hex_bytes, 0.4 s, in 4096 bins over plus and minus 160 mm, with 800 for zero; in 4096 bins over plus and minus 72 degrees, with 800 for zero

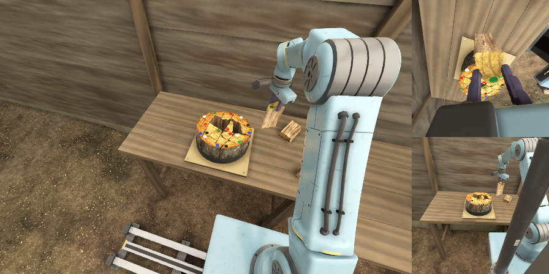R 273 466 548, 0 100 -1, 29 -1 -96, 34. Base. Camera 733, 0 79 62, 100 0 0

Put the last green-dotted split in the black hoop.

6957E27AA7FC804C1FFFA800800800
